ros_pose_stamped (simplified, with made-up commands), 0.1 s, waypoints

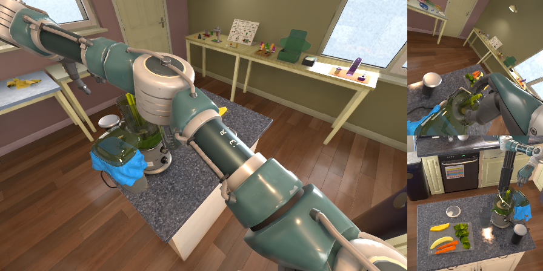R 720 39 468, 5 -4 -100, 76 -65 7, 48, tips 15 15 125, 24 78 126, 6 78 125, -10 41 66, -21 39 60. Base. Head -28 45. Camera 126 -40 724, 62 -33 -71, -47 -88 0
pose: {position: {x: 0.7203, y: 0.0388, z: 0.4678}, orientation: {x: 0.908, y: 0.417, z: 0.013, w: 0.031}}
gripper: {position: 0.0477}
thumb: {thumb_x: 0.0146, thumb_y: 0.0153, thumb_z: 0.1248}
index: {index_x: 0.0245, index_y: 0.0779, index_z: 0.1260}
middle: {middle_x: 0.0064, middle_y: 0.0780, middle_z: 0.1254}
ring: {ring_x: -0.0101, ring_y: 0.0405, ring_z: 0.0658}
little: {little_x: -0.0211, little_y: 0.0393, little_z: 0.0599}
base: {forward: 0.0000, left: 0.0000, turn_left: 0.000}
head: {pan: -0.493, tilt: 0.784}

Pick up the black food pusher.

pose: {position: {x: 0.7201, y: 0.0380, z: 0.4677}, orientation: {x: 0.908, y: 0.417, z: 0.013, w: 0.030}}
gripper: {position: 0.0475}
thumb: {thumb_x: 0.0147, thumb_y: 0.0145, thumb_z: 0.1248}
index: {index_x: 0.0244, index_y: 0.0780, index_z: 0.1259}
middle: {middle_x: 0.0063, middle_y: 0.0783, middle_z: 0.1254}
ring: {ring_x: -0.0101, ring_y: 0.0405, ring_z: 0.0652}
little: {little_x: -0.0217, little_y: 0.0391, little_z: 0.0591}
base: {forward: 0.0200, left: 0.0650, turn_left: -0.087}
head: {pan: -0.501, tilt: 0.784}
